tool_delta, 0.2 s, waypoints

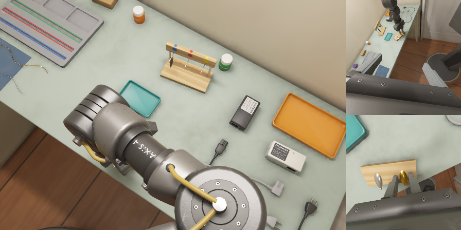R -115 707 139, 0 100 0, 63 0 -78, 28. L -583 358 121, 74 67 3, -32 39 -86, 110. Camera 739, 1 94 34, 100 -1 0

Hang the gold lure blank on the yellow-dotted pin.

R500500504500500500500 L500500500
